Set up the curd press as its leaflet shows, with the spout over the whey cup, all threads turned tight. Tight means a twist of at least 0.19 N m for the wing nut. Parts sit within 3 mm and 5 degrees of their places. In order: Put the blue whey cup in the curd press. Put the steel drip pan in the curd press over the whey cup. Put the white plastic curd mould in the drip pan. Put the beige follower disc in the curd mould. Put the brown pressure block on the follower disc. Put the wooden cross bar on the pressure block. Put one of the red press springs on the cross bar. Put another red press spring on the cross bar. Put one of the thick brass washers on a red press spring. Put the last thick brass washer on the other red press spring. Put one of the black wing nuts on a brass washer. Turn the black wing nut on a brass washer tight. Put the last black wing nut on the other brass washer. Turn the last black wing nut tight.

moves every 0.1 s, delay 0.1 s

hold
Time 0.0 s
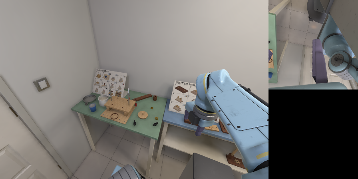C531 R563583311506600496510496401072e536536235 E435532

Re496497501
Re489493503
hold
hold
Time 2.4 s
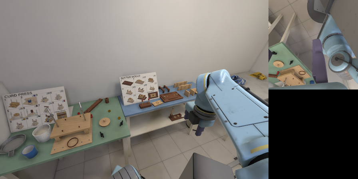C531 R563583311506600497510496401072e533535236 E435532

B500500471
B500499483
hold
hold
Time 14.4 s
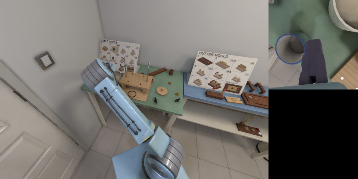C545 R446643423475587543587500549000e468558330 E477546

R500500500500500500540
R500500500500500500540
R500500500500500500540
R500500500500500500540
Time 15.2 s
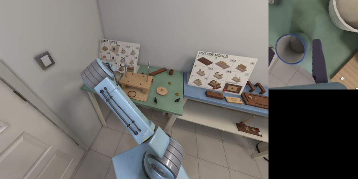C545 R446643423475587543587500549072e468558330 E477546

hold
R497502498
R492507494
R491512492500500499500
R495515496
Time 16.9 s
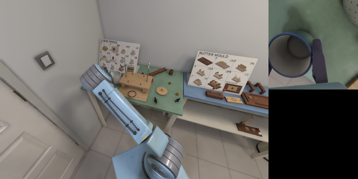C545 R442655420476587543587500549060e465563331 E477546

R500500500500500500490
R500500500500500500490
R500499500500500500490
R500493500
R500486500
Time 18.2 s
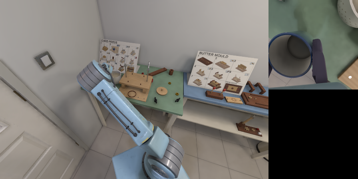C545 R442643420476587543587500549059e466558328 E477546

R519497490499505501500
R538494480499509501500
R545492475499511500500
R544495475499512500500
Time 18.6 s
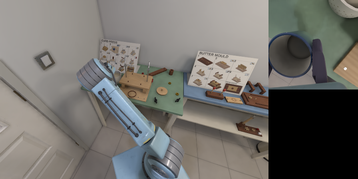C545 R450642416478587544590501543059e469552325 E477546

R544496476499512500500
R546497476499512500500
R545500476499512500500
R545502477500512500500
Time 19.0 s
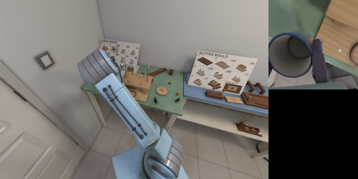C545 R470640405486587547596502526059e476541320 E477546

R544503480500511500500e523484499
R544505484500511500500e513491500
R544509493501510499500e500502505
R545511504502509498500e494511513
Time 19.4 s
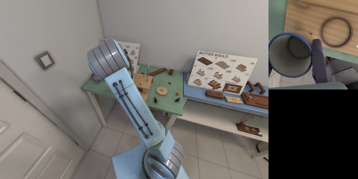C545 R491642396495587549600502507059e484535319 E477546

R536515511501506498500e490519518
R523519511501503499500e487522519
R511514507e490516513
hold
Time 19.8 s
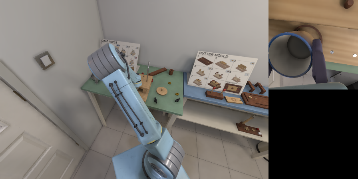C545 R505649400501586551600500499059e480543327 E477546

hold
hold
R500504500
R500507499
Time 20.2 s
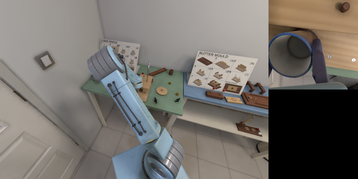C545 R505649400500586551600500500059e480544327 E477546

R500508499500500499500
R500507499
R500505500
hold
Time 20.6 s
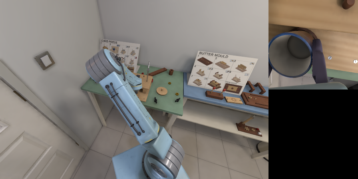C545 R505652400501586551600499499059e477547328 E477546

hold
R500502500500500499512
hold
hold
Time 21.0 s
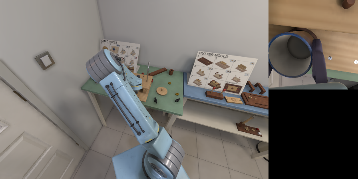C545 R505653400501586551600499499066e477547328 E477546

hold
R500498500
R502492498
R504483496
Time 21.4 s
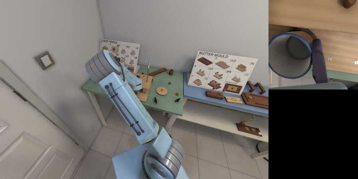C545 R505652400501586551600499499071e478546327 E477546

R504471494
R498465494
R480470502501496501500e524474482
R461479512501492502500e509489489
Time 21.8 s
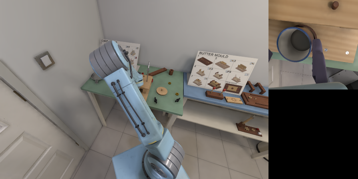C545 R506642397501586551600499499071e486536322 E477546

R451485516501490502500
R451486517502490502500
R452488518502490502500
R451491520502490502500
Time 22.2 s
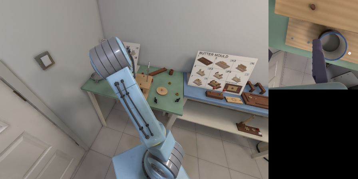C545 R485633404491585553599502515071e484535318 E477546

R451494521503490502500
R452497522504490503500
R453500525504489503500
R454503527504489502500
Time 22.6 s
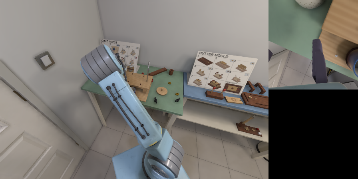C545 R466631412481582554596504528071e479540320 E477546

R455507527504490502500
R455510528504490502500
R458513529504491502500
R459515530505491502500
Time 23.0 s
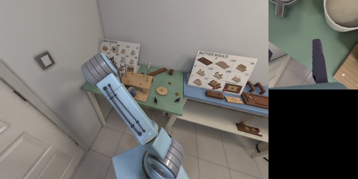C545 R446633424471579554590504542071e473551328 E477546

R460515530505491502500
R460515530505491503500
R460515530506491503500
R460515531506491502500
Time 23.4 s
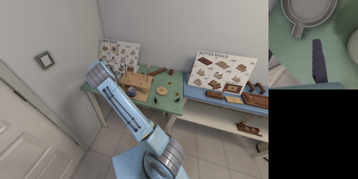C545 R426641438460573555583503556071e467572340 E477546

R465514527506492502500
R471512523505493502500
R475509520504495502500
R485507512503497501500
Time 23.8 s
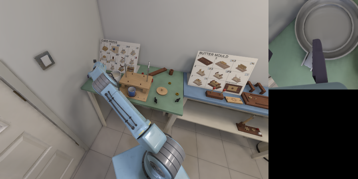C545 R412646448453569555577501564071e467587347 E477546

R495503504
hold
hold
R501500501
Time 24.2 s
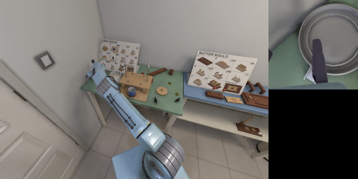C545 R408648451451567556575500566071e468595350 E477546

hold
hold
R501499500
hold
hold
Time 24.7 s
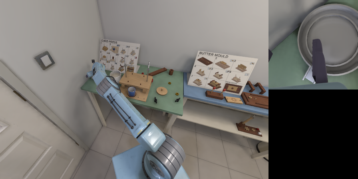C545 R409647451451567556575500566071e468595350 E477546

hold
R494504499500500500460
R488507498500500500460
R486509497500500500460
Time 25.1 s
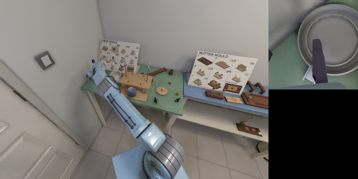C545 R407648451451567556575500566065e467598351 E477546

R487509496500500500460
R488510497500501500468
R489513498
R493517499
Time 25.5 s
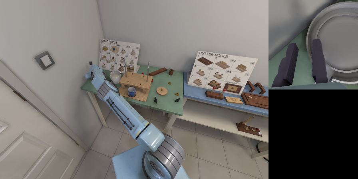C545 R402652449452567556576500565014e466605351 E477546

R497519499
R498514498
R497506497
R497502498
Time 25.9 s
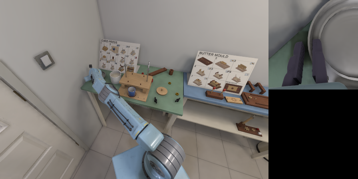C545 R400659448452567556576500565014e466610351 E477546

hold
hold
hold
R500500500500500500486
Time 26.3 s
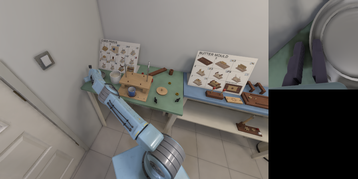C545 R399659448452567556576500565014e466610351 E477546

hold
hold
hold
hold
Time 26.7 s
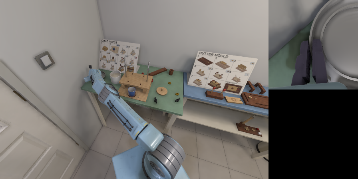C545 R399659448452567556576500565004e466610351 E477546

hold
R500496500
R500490500
R500479500
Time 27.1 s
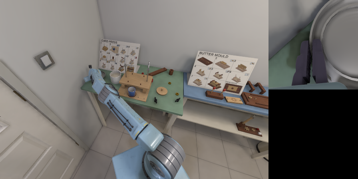C545 R399659448452567556576500565004e466610351 E477546

R500470500
R500473500
R500486499
R500497500
